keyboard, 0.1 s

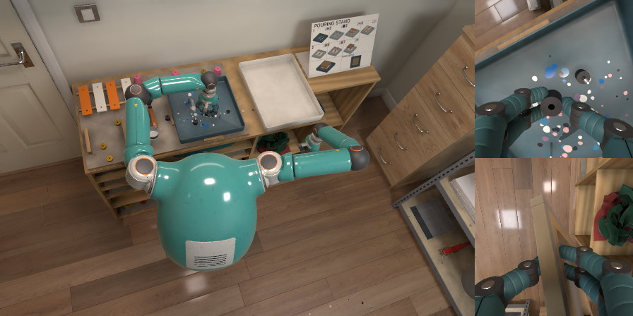R 540 1487 814, 0 100 1, -36 -1 93, 9, tips 0 -13 144, 12 13 145, -12 12 146. L 26 1355 936, 0 100 0, -98 0 18, 12, tips 0 15 145, 12 -14 147, -12 -14 146. Base. Camera 1476, 11 88 46, 99 -13 0

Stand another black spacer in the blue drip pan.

R> x8 L> x12 B 18 -7 -1.9
